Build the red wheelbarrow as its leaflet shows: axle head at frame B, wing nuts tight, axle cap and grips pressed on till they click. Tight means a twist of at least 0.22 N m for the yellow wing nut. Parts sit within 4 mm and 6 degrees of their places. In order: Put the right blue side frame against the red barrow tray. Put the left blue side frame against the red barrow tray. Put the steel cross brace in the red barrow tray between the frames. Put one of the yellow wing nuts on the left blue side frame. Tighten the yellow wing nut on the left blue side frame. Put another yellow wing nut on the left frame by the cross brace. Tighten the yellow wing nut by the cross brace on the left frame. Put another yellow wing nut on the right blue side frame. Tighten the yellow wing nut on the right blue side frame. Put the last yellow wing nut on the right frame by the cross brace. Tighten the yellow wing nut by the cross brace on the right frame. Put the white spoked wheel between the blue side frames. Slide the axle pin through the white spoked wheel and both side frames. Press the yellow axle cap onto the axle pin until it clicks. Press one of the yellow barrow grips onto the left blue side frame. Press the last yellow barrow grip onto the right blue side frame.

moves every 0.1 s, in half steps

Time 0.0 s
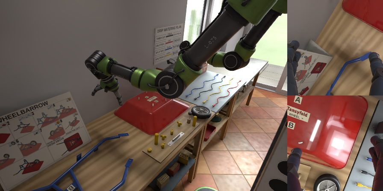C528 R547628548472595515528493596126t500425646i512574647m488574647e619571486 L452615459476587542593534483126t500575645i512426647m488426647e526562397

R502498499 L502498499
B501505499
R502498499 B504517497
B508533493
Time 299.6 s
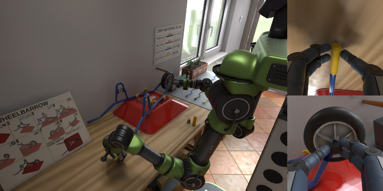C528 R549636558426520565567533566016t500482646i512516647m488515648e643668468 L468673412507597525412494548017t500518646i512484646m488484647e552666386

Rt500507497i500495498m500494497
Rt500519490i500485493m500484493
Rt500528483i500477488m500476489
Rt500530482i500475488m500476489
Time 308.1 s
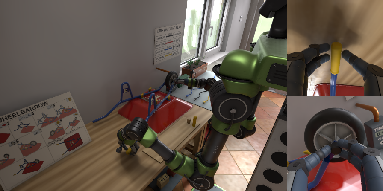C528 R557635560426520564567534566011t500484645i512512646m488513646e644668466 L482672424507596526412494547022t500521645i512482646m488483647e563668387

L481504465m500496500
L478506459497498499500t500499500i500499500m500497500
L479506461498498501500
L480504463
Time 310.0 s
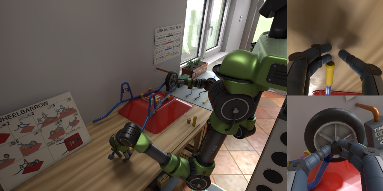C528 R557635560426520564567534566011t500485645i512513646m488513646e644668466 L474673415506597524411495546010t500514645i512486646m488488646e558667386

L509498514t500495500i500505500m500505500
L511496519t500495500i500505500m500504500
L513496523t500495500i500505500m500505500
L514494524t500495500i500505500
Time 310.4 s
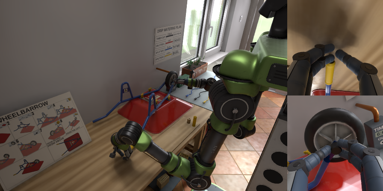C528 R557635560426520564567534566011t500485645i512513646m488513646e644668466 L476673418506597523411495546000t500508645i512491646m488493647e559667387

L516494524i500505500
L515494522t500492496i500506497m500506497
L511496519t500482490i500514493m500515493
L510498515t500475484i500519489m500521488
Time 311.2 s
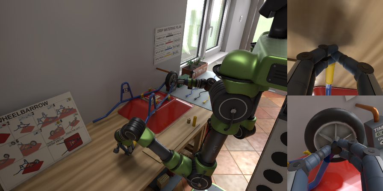C528 R557635560426519565567534566011t500485645i512513646m488513646e644668466 L478672423506597523411495546000t500501643i512497645m488498646e561667387

R497504490t500531481i500480491m500474486 L510496515t500503501i500498501m500499501
R497506488 L510496517m500499500
R497506488 L512496516i500499500
Rt500527484i500476489m500471485 Lm500499500
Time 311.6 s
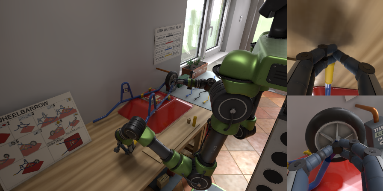C528 R557635560427519566568533566010t500488643i512516647m488515647e644668466 L479672424506597523411495545000t500504644i512495646m488497646e561667387

hold
R498506492i500474487m500473487 L507498510
R501504493 L504498505
R503504496 L502500499t500501500m500499501
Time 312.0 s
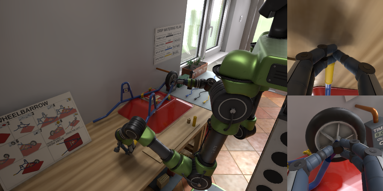C528 R557635560427519566568533566010t500489643i512516647m488516647e644668466 L479672424506597523411495545000t500504644i512495646m488497645e561667387

R504504500 L499500494
R505504502 L497500490
L496500487m500499500
L493502486
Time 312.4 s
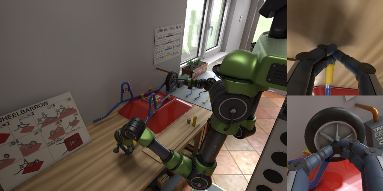C528 R557635560427520565567533566010t500488643i512515646m488515647e644668466 L478672423506597524411495546000t500504644i512495646m488497646e561667387

Li500501500m500499500
hold
L501498497
hold
Ri500476489
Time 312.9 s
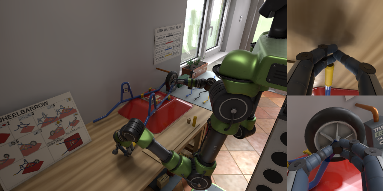C528 R557635560426520565567533566010t500488643i512515646m488515647e644668466 L478672421506597524411495546000t500504644i512496646m488496646e560667387

hold
L502496499
L500480496t500506501i500495501m500494501
L497462493t500517501i500486501m500483501
L495442489t500522501i500481501m500478501
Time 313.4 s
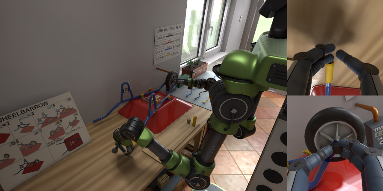C528 R557635560426520565567533566010t500488643i512515646m488515647e644668466 L477669421506597524411495546009t500514645i512489647m488488647e559667387

L499432494504502498500t500518500i500483500m500482500
L519430517516504488500t500510500
L544434546531506476500m500496500
L576444575542508462500t500500501
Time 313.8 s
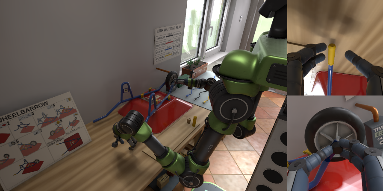C528 R557635560426520565567533566010t500488643i512515646m488515647e644668466 L480659424513594532412496547036t500528645i512475646m488474647e552666388

L599452592547512455500
L616462600548516448500
L627466599546518447500m500501500
L636472595540520445500t500499500
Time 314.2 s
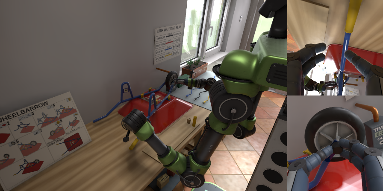C528 R557635560426520565567533566010t500488643i512515646m488515647e644668466 L498653440539577551416506554035t500527646i512475646m488474647e553666389

L642474589538520444500
L646476583535522443500
L649476575532522442500
L654474566530524441500
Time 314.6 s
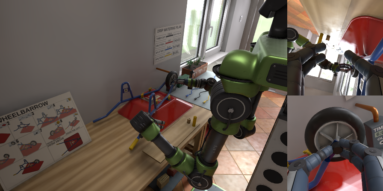C528 R557635560426520565567533566010t500488643i512515646m488515647e644668466 L521648453564552557427519565035t500526646i512475646m488474647e563667388

L657474560527524441500
L661472549523526438500
L664470541520526435500
L665468530518526431500
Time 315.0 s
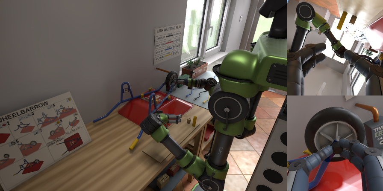C528 R557635560426520565567533566010t500488643i512515646m488515647e644668466 L546643461584521551445532577035t500526646i512475646m488474647e574668383

L665464521515526429500
L664462508510528424500
L661458498506528420500
L651458487502528415500
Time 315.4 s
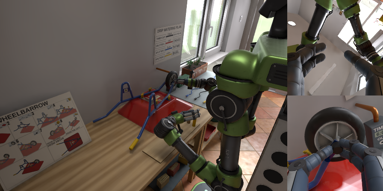C528 R557635560426520565567533566010t500488643i512515646m488515647e644668466 L572636462591483538473544586035t500526646i512475646m488474647e585666373

L638460478495526411500
L618464473489524412500
L598468469485522412500
L577474470478520413500
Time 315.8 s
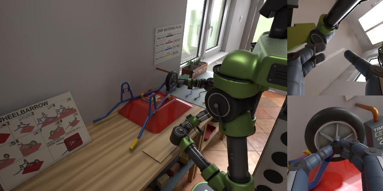C528 R557635560426520565567533566010t500488643i512515646m488515647e644668466 L590629458578444528507553585035t500526646i512475646m488474647e590662357

L556482473472520414500
L535494481466518414500
L519504489463516418500
L504518498459514420500
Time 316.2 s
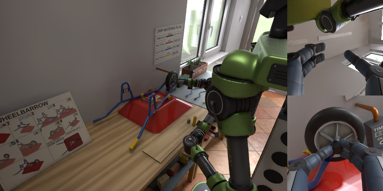C528 R557635560426520565567533566010t500488643i512515646m488515647e644668466 L594627455549420534540556573035t500526646i512475646m488474647e585656342

L492528506456514421500
L479540517454512422500
L472552525452512423500
Rt500527483i500477490m500473487 L469564533450510424500
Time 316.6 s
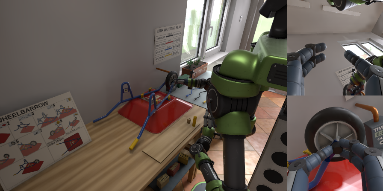C528 R557635560426520565567533566010t500488643i512515646m488515647e644668466 L590633458517416552567548556035t500526646i512475646m488474647e575654335

L467574538449510425500
L467586542447510426500
L469594546447508426500
L473602546447508426500
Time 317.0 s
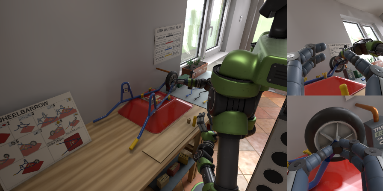C528 R557635560426520565567533566010t500488643i512515646m488515647e644668466 L584646465489433574586531541035t500526646i512475646m488474647e566653335

L479608543448508428500
L487608533450508433500
L493602523455508442500
L501584511463508456500
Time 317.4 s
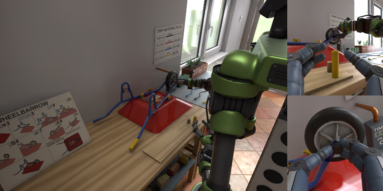C528 R557635560426520565567533566010t500488643i512515646m488515647e644668466 L582664471474462589595508531035t500526646i512475646m488474647e559654338

L504562505471506467500
L504538500
L504520498489502492500
L502508499496502497500
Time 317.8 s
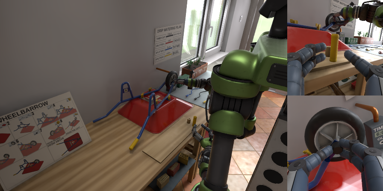C528 R557635560426520565567533566010t500488643i512515646m488515647e644668466 L582670471472474592596500529035t500526646i512475646m488474647e556654338

hold
hold
L502498499
L501498502
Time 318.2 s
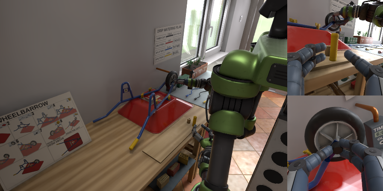C528 R557635560426520565567533566010t500488643i512515646m488515647e644668466 L582670471473474593596500528035t500526646i512475646m488474647e556654338

L495494513
L490490529
L486484544
L483484552
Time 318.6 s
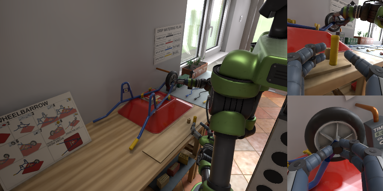C528 R557635560426520565567533566010t500488643i512515646m488515647e644668466 L581669476473474593596500528035t500526646i512475646m488474647e560655339

L484486550
L487488542
L493492528
hold
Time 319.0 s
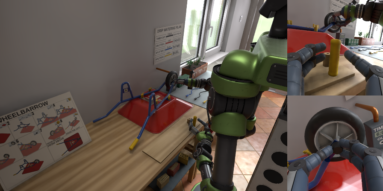C528 R557635560426520565567533566010t500488643i512515646m488515647e644668466 L578667482473474593596500528035t500526646i512475646m488474647e565658343

hold
hold
hold
Lt500495500i500504500m500505500
Lt500489500i500511500m500511500
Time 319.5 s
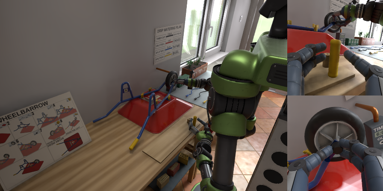C528 R557635560426520565567533566010t500488643i512515646m488515647e644668466 L578667483473474593596500528030t500524646i512477646m488477647e565658344

Lt500497499i500502500m500503499
Lt500497500i500502500m500503500
Lt500499500i500501500m500501500
Lt500495499i500503499m500504499
Lt500497500i500503500m500503500
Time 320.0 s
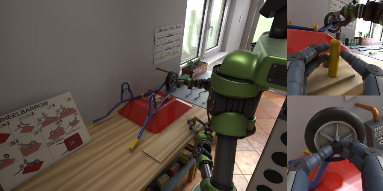C528 R557635560426520565567533566010t500488643i512515646m488515647e644668466 L578667483473474593596500528020t500518645i512481646m488482647e565658344

Lt500499500i500501500m500501500
Lt500498500i500501500m500502500
Lt500497499i500502499
Ri500478491 Lm500503499
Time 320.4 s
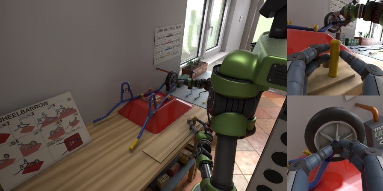C528 R557635560426520565567533566010t500488643i512515646m488515647e644668466 L578667483473474593596500528017t500517645i512482646m488483647e565658344

hold
Li500502500
hold
hold
L498480501
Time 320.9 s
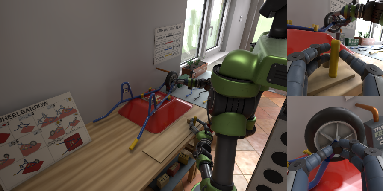C528 R557635560426520565567533566010t500488643i512515646m488515647e644668466 L578667483473474593596500528016t500516645i512483646m488484646e565658344

L496460502
L495438507501498497500
L490426511502496495500
L479408526509492487500
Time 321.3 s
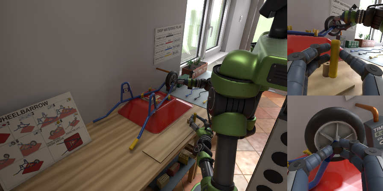C528 R557635560426520565567533566010t500488643i512515646m488515647e644668466 L578660484472474592596499529016t500516645i512483646m488484646e566658343

L463392538514488478500
L444378549518484469500
L428370554520480464500
L414370552519476460500
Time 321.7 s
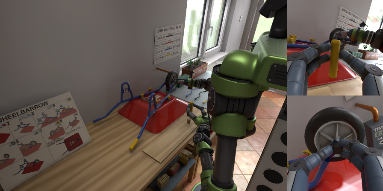C528 R557635560426520565567533566010t500488643i512515646m488515647e644668466 L570642490461471588592483535016t500516645i512483646m488484646e568661349

L403372547518474458500
L391378541514472456500
L381384535513472454500
L372392530510472451500
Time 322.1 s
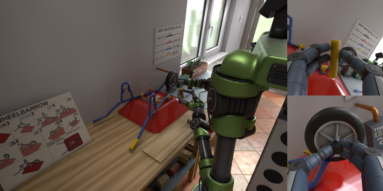C528 R557635560426520565567533566010t500488643i512515646m488515647e644668466 L556625497446474580582463544015t500516645i512483646m488484646e571665362

L364402525506472448500
L352414520502470444500
L344428517496472440500
L339446511490472438500
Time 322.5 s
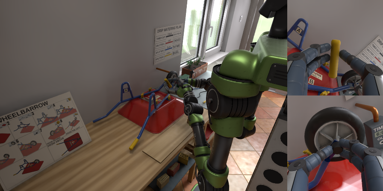C528 R557635560426520565567533566010t500488643i512515646m488515647e644668466 L531610501427493568557439555015t500516645i512483646m488484646e572668379

L338466509483474437500
L338488504476476436500
L341506501470476437500
L345524496465478437500
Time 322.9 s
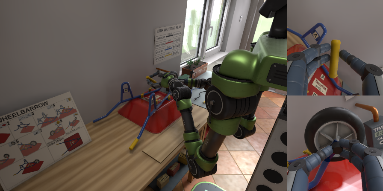C528 R557635560426520565567533566010t500488643i512515646m488515647e644668466 L506607502422525557527431567015t500516645i512483646m488484646e565666401

L348536493462478438500
L350546487460480439500
L354552481459478442500
L356556476459478442500
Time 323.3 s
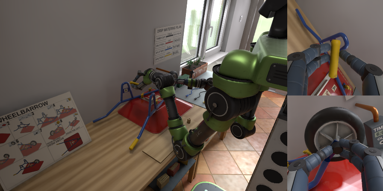C528 R557635560426520565567533566010t500488643i512515646m488515647e644668466 L482615501431560540498443582015t500516645i512483646m488484646e550659419

L357558471459478442500
L358558468461476441500
L359560465463474442500
L358564463465472441500
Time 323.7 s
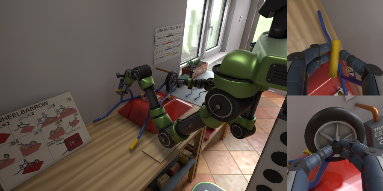C528 R557635560426520565567533566010t500488643i512515646m488515647e644668466 L460625497450585517472466590015t500516645i512483646m488484646e532648429

L361570464466470443500
L363582468469470444500
L370594474472470447500
L388602478479472457500
